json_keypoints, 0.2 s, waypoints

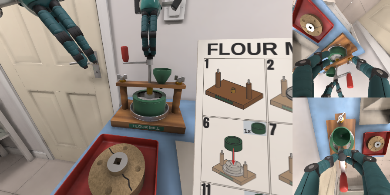R 540 -125 1074, -1 -1 -100, -92 39 0, 14, tips 0 -16 145, 12 13 146, -12 17 147. L 487 62 1056, 16 -40 -90, 93 37 0, 55, tips 0 36 146, 12 -36 147, -12 -36 146. Base. Head -14 24. Camera 197 -23 1065, 88 -23 -41, -25 -97 0
{"right": {"points": [541.2, -124.1, 1193.6, 555.8, -131.6, 1073.5, 525.0, -118.5, 1073.6], "thumb": [0.0, -15.6, 145.0], "index": [11.5, 13.4, 145.8], "middle": [-11.5, 16.7, 146.7]}, "left": {"points": [468.1, 109.8, 1164.4, 522.0, 75.9, 1055.9, 452.3, 48.2, 1055.9], "thumb": [0.0, 36.3, 145.6], "index": [11.5, -35.8, 146.9], "middle": [-11.5, -35.7, 146.5]}, "base": [0.0, 0.0, 0.000], "head": [-0.250, 0.420]}

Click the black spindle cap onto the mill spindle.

{"right": {"points": [541.4, -123.9, 1192.1, 549.9, -129.1, 1072.1, 531.5, -121.3, 1072.1], "thumb": [0.0, -9.7, 143.1], "index": [11.5, 10.5, 144.8], "middle": [-11.5, 10.8, 144.7]}, "left": {"points": [468.4, 109.9, 1165.0, 522.3, 76.0, 1056.6, 452.7, 48.3, 1056.5], "thumb": [0.0, 36.6, 145.6], "index": [11.5, -35.9, 146.8], "middle": [-11.5, -36.0, 146.4]}, "base": [-0.2, 0.1, 0.000]}
